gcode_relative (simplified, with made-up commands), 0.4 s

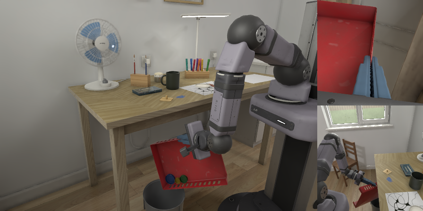R 398 -156 516, 6 -91 -42, 14 -41 90, 2. Camera 698 551 932, -26 -91 -33, -96 28 -1

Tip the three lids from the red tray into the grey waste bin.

G91 G1 X38.6 Y-26.9 Z-13.3 A-10.9 B9.2 C1.6 S0.0
